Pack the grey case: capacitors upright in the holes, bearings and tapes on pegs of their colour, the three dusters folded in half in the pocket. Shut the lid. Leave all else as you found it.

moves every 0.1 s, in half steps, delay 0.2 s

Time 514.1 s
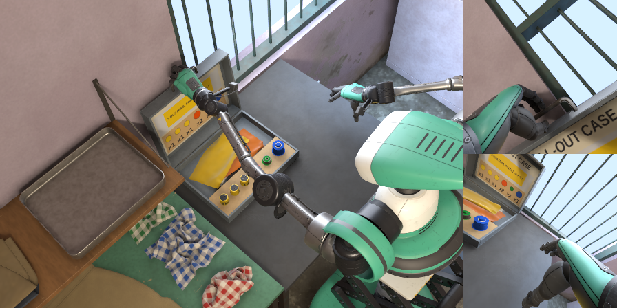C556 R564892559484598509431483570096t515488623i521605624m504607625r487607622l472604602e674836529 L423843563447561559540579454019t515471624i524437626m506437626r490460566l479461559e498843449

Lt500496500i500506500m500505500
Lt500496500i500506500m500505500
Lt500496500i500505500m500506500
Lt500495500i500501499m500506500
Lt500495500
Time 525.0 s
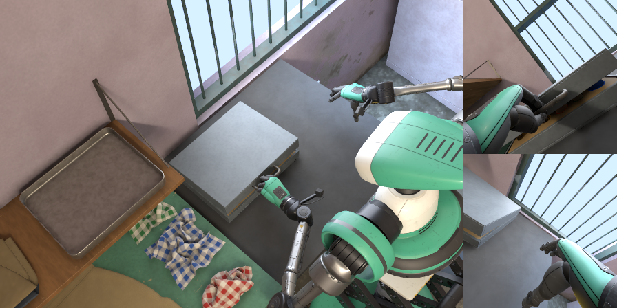C556 R564892559484598509431483570096t515488623i521605624m504607625r487607622l472604602e674836529 L490914495453570553547571447000t517456623i523448625m507454623r490457556l478459551e503889373

L502508499t500488495i498506498m499503498r500501502l501501502
L500506500t501478490i496511495m499509495
L500504500r499500501l500500501
L502504499i497511495
L502506499i498512495e496496501
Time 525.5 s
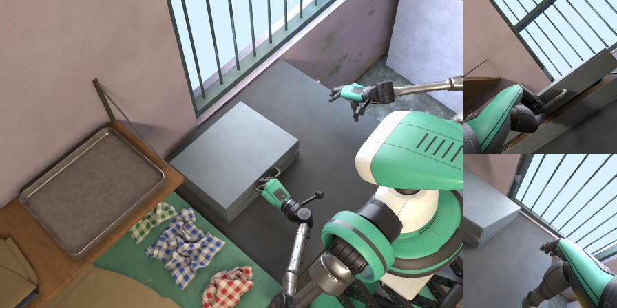C556 R564892559484598509431483570096t515488623i521605624m504607625r487607622l472604602e674836529 L490916495453570553547571447000t517455622i523448625m506455623r490458557l479459551e504890373

L500506500
L499504498m498506496
L502506499
L500506500
L500504500
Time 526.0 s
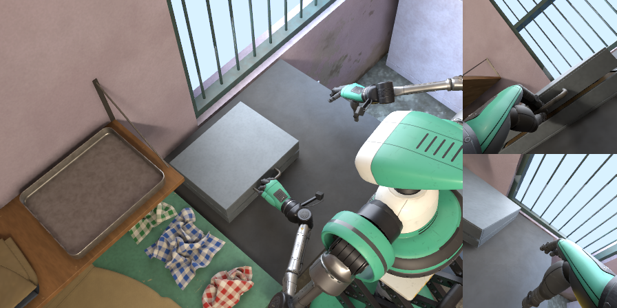C556 R564892559484598509431483570096t515488623i521605624m504607625r487607622l472604602e674836529 L490918494453570553547571447000t517455622i525448625m507456623r489457556l478458551e504889374

L502504499
L502506499
L500506500
L500504500
L500504500
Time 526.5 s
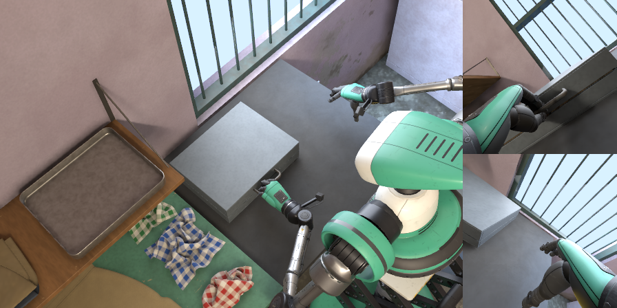C556 R564892559484598509431483570096t515488623i521605624m504607625r487607622l472604602e674836529 L490920494453570553547571447000t517455622i525448625m507456622r489457556l478458551e504890374

hold
hold
hold
Lt500483492i496510496m498505497
Lt499495497i498502498m500497500r500500502l500501501
Lt498512501i500491500m501484502r501502507l501501504
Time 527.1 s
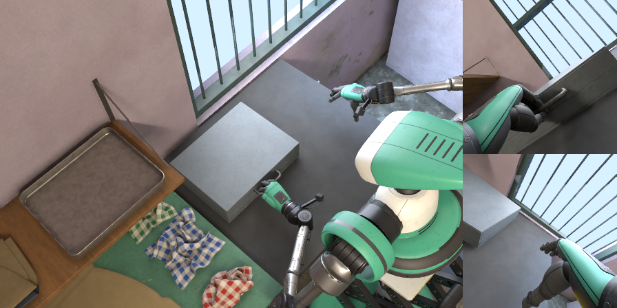C556 R564892559484598509431483570096t515488623i521605624m504607625r487607622l472604602e674836529 L490920494453570553547571447000t517454622i525448625m507456623r489457556l478458551e504890374

Lt499519502i501488501m500480503r501503508l501502505
Li501489501m501482503
Li499493500m500487502r500501503
L497498500m501487503r500500502l500500502
Lm501487503
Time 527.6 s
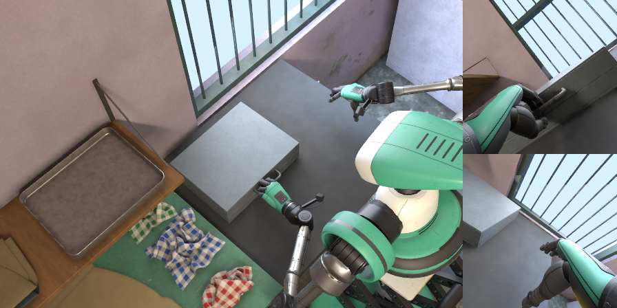C556 R564891558484598509431483570096t515488623i521605624m504607625r487607622l472604602e674836529 L490921494453571553547571447017t515471624i525436626m506443623r490460564l478460556e504890373

Lm501486503l500500502
Lm501486503
Lm500486504l500500501
Lm500486504
L494496505m500486504
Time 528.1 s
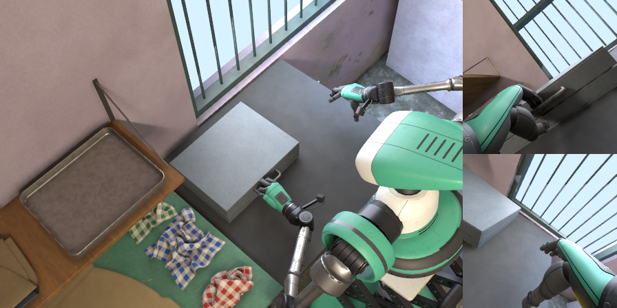C556 R564891558484598509431482570096t515488623i521605624m504607625r487607622l472604602e674836529 L491921494453570553547571448023t515473624i523434625m506437623r490460566l478460558e505890373

Lm501486504l501501501
Lm501485504
hold
L492498506m501485503
L492498506
hold
Lm501485503
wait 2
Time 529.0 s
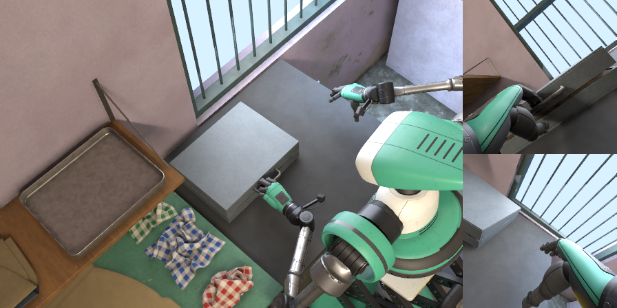C556 R565891558484598509431482570096t515488623i521605624m504607625r487607622l472604602e674836529 L491920493452570553547571448024t515473624i523434625m506435625r490460566l479461559e505890373

L497494503
L500488497
L503484495
L506482492m500491501
L510482490m500495500
L510482487m500499500
L510484487m500507498
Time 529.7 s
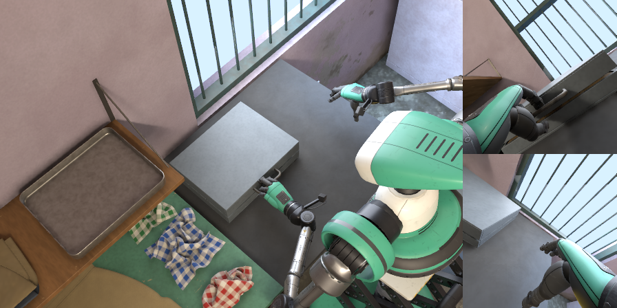C556 R564891559484598509431483570096t515488623i521605624m504607625r487607622l472604602e674836529 L493916492453570553547571448030t515473624i523434625m507422628r490460566l479461559e504889371

L510486490m499511498
L506492495
Lm500505499
hold
Lm500501500
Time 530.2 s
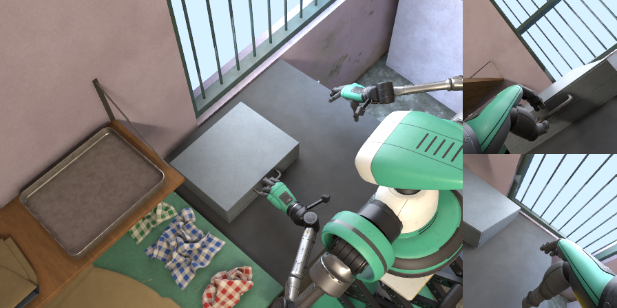C556 R564892559484598509431483570096t515488623i521605624m504607625r487607622l472604602e674836529 L494913489453571553547571447025t515473624i523434625m506432626r490460566l479461559e504888369

L499496498499500498500t500504500i500496500m500497500
L494484492493500495500t500509500i500490500m500491500
L486472483488500489500t500514500i500485500m500486500
L481464477484502487500t500517500i500483500m500483500
L480460475483502485500t500518500i500483500m500483500
L477460472480502482500t500518500i500483500m500482500e459444484
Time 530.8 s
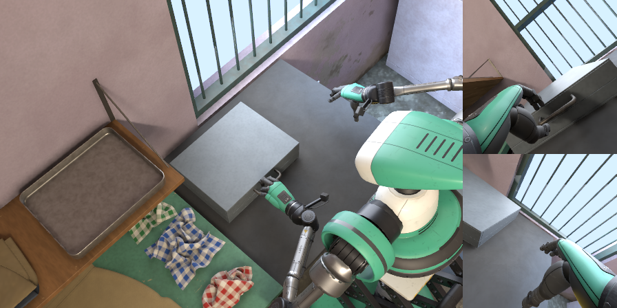C556 R564892559484598509431483570096t515488623i521605624m504607625r487607622l472604602e674836529 L493910487457576549551565443047t515483624i523422625m506422625r490460566l479461559e500883367

L473460467479502481500t500517500i500485500m500482500
L471462464480502482500t500515499i500489500m500485500
L467466462483500485500i500494499
L460468460484500487500i500496499
L453470458486500489500
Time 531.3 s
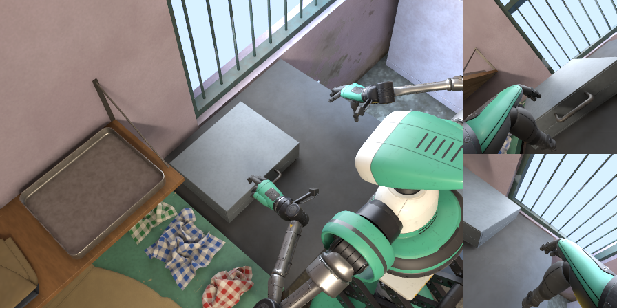C556 R564892559484598509431483570096t515488623i521605624m504607625r487607622l472604602e674836529 L486900478470589535558546433096t515510624i524397625m507395626r490460566l479461559e491866361

L449472459487500490500
L447474458488500489500
L445476457488500489500
L445478457488500489500
L447480458490498490500
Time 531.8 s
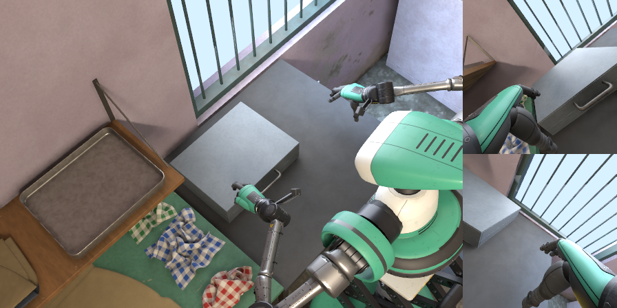C556 R564892559484598509431483570096t515488623i521605624m504607625r487607622l472604602e674836529 L473893466480595523562531428096t515512623i524394624m507393626r490460566l479461559e489843352

L453482458492496494500
L456488459492494494500
L456488459495494494500
L458488462495494494500
L461490465495496497500
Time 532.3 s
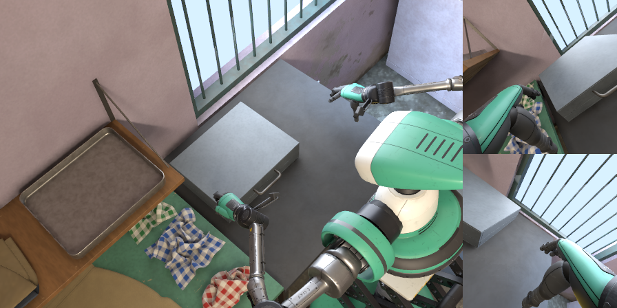C556 R564892559484598509431483570096t515488623i521605624m504607625r487607622l472604602e674836529 L460888455487598515566520428096t515512623i524394624m507393626r490460566l479461559e494826347

L465494469495496497500
L469496471496496495500
L482498481
L495498494
hold
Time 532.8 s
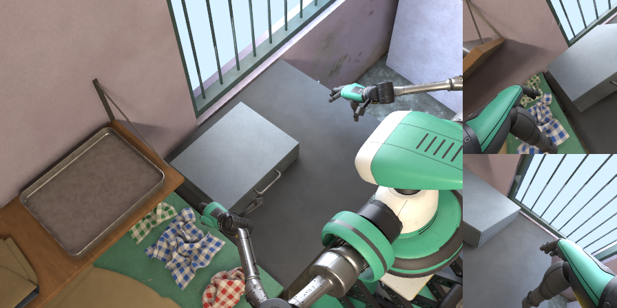C556 R564892559484598509431483570096t515488623i521605624m504607625r487607622l472604602e674836529 L451887446490599510569514429096t515512623i524394624m507393626r490460566l479461559e497819345

hold
L500500500
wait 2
L502502499
hold
L500500500
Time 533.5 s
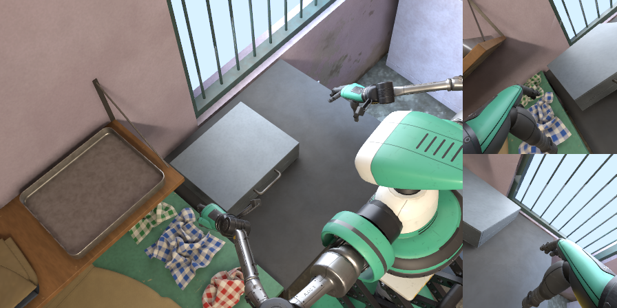C556 R564891559484598509431483570096t515488623i521605624m504607625r487607622l472604602e674836529 L451887446490599510569514429096t515512623i524394624m507393626r490460566l479461559e497819345

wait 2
E500508
E500528
E500549
E500557
E500544
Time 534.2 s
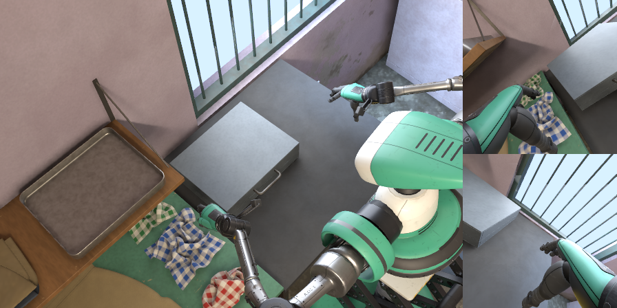C556 R564891559484598509431483570096t515488623i521605624m504607625r487607622l472604602e674836529 L451887446490599510569514429096t515512623i524394624m507393626r490460566l479461559e497819345

hold
hold
hold
hold
hold
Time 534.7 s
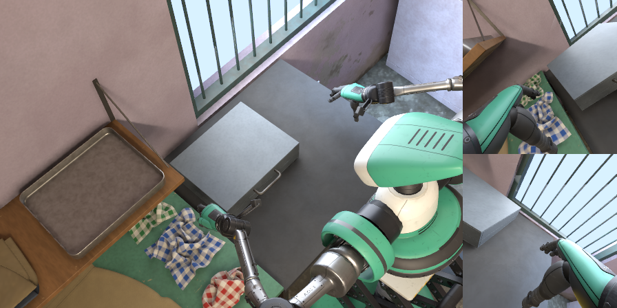C556 R564892559484598509431483570096t515488623i521605624m504607625r487607622l472604602e674836529 L451887446490599510569514429096t515512623i524394624m507393626r490460566l479461559e497819345

hold
hold
hold
hold
hold
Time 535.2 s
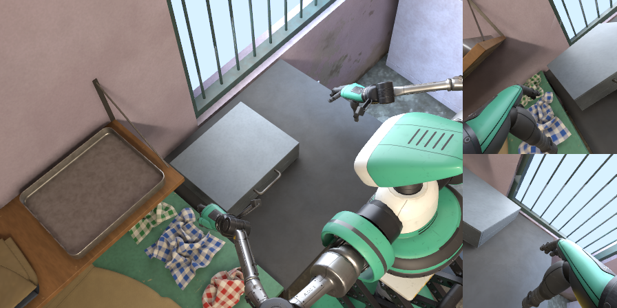C556 R564892559484598509431483570096t515488623i521605624m504607625r487607622l472604602e674836529 L451887446490599510569514429096t515512623i524394624m507393626r490460566l479461559e497819345

hold
hold
hold
hold
hold
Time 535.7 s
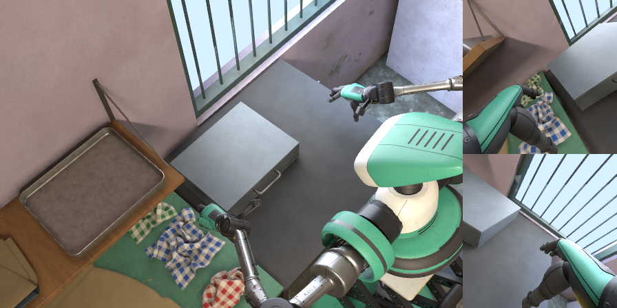C556 R564892559484598509431483570096t515488623i521605624m504607625r487607622l472604602e674836529 L451887446490599510569514429096t515512623i524394624m507393626r490460566l479461559e497819345

done
